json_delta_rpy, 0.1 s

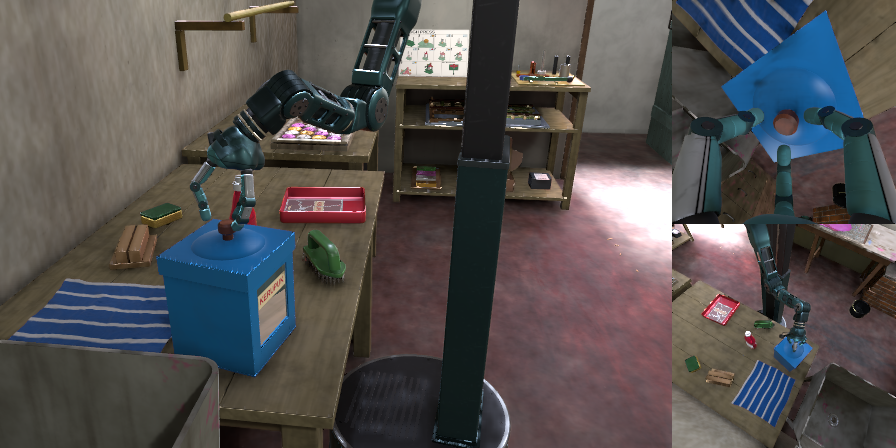R 310 495 1033, 16 20 -97, -89 -39 -22, 55, tips 0 -36 152, 31 18 153, -31 18 153. Base. Camera -139 1359 1431, 25 -88 -40, -96 -27 -1

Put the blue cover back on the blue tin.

{"arm": {"position": {"x": -6.5, "y": -13.2, "z": 10.6}, "grip": 0.40}}
